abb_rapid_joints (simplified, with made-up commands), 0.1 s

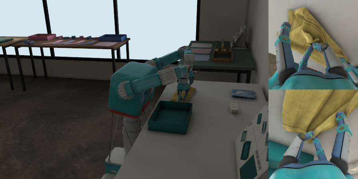R joints 121 40 -86 105 -67 80 -82, 405 -39 33, 0 -1 -100, 98 -20 0, 0, tips 0 -8 125, 76 0 122, 0 5 127, -75 0 122. L joints 107 62 -72 117 -70 92 73, 405 168 58, -1 0 -100, 99 -11 -1, 0, tips 0 6 124, 75 0 122, 0 -7 123, -83 0 119. Torso joints 221. Base. Camera 699 -1791 781, -33 88 -35, 94 34 -4
T_ROB_R: MoveAbsJ [120.6,40.4,-86.4,105.2,-67.1,79.6,-82.0], v10, fine, tool0;
T_ROB_R: g_MoveTo 0.0;
T_ROB_R: Set_thumb [0.0,-7.5,125.1];
T_ROB_R: Set_index [75.6,0.0,121.7];
T_ROB_R: Set_middle [0.0,4.6,127.2];
T_ROB_R: Set_ring [-75.0,0.0,121.9];
T_ROB_L: MoveAbsJ [107.4,62.5,-71.5,117.3,-69.6,92.1,72.6], v10, fine, tool0;
T_ROB_L: g_MoveTo 0.0;
T_ROB_L: Set_thumb [0.0,6.1,123.7];
T_ROB_L: Set_index [75.4,0.0,121.9];
T_ROB_L: Set_middle [0.0,-7.0,123.3];
T_ROB_L: Set_ring [-82.9,0.0,118.9];
Set_torso [220.8];
Set_base [0.0,0.0,0.0];

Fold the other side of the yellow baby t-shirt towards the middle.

T_ROB_R: MoveAbsJ [120.5,40.3,-86.5,105.8,-67.3,79.3,-81.3], v30, fine, tool0;
T_ROB_R: Set_thumb [0.0,18.7,105.6];
T_ROB_R: Set_index [75.6,0.0,121.6];
T_ROB_R: Set_middle [0.0,-34.1,96.6];
T_ROB_R: Set_ring [-74.9,0.0,122.0];
T_ROB_L: MoveAbsJ [106.5,62.8,-71.8,119.3,-70.4,91.1,73.9], v80, fine, tool0;
T_ROB_L: g_MoveTo 0.4;
T_ROB_L: Set_thumb [0.0,-18.4,105.8];
T_ROB_L: Set_index [76.2,0.0,121.3];
T_ROB_L: Set_middle [0.0,23.9,97.6];
T_ROB_L: Set_ring [-85.3,0.0,117.0];
